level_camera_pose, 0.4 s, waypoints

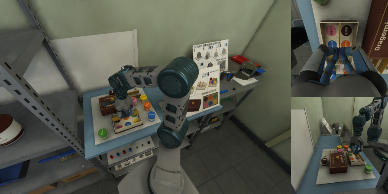R -120 587 428, 0 100 0, 40 0 92, 5, tips 0 -12 157, 12 0 157, 0 12 157, -12 0 156. Base. Camera 672, 0 71 70, 100 -1 0
R470647357500600500540500592005t500500500i500500500m500500500r500500500 B500500500

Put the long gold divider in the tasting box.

R470649357499600500539500592000t500510494i485500491m500485491r515500491
